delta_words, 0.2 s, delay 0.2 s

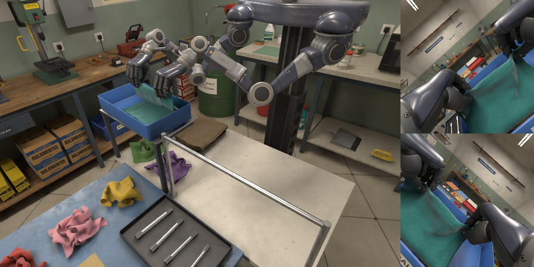R -289 419 967, -17 93 -34, -42 -38 -82, 0, tips 16 38 124, 17 55 126, 5 52 127, -12 51 120, -28 49 109. L -175 419 858, -31 93 -22, 76 38 53, 0, tips 16 -40 123, 22 -57 126, 3 -55 125, -13 -49 122, -27 -51 109. Base. Camera 845, -3 58 81, 100 5 0

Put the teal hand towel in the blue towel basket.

R left 19 down 25 near 21 tipaway 2 close 1t503527488i503482493m500489495l500500500 L left 20 down 25 near 23 tipaway 1 tipright 1 close 1t502476489i498517493m501508496r500500500 B500500500
